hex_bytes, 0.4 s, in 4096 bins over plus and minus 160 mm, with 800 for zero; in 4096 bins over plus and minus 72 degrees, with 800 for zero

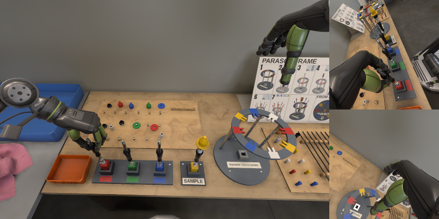R 252 206 323, 0 100 0, 0 0 100, 96, tips 15 -12 123, 21 106 124, 4 106 125, -13 107 122, -28 104 102. L -216 436 233, 3 98 -18, -99 0 -16, 8, tips 15 -33 125, 25 -57 126, 6 -55 125, -10 -43 56, -22 -42 51. Base. Head 0 49. Camera 618, 0 75 66, 100 0 0

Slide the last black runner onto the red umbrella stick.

8008008008008008000008008008008008008008008008008008008008008008007D38099128008257F9FFF7F88728278167B781C8037D2817800800800800800800800800800800800
